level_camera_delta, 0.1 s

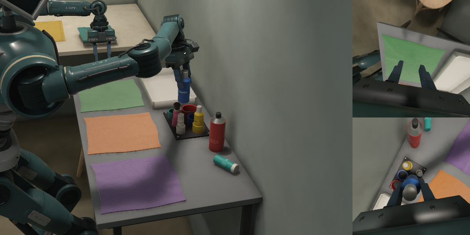R 42 758 1541, 21 97 -15, -55 -1 -84, 41. L -293 826 1897, 6 97 -25, 97 1 26, 42. Base. Camera 947, 1 50 86, 100 -2 0

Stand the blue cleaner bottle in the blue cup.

R531502524501487499489 L500500500500500500500 B500500500
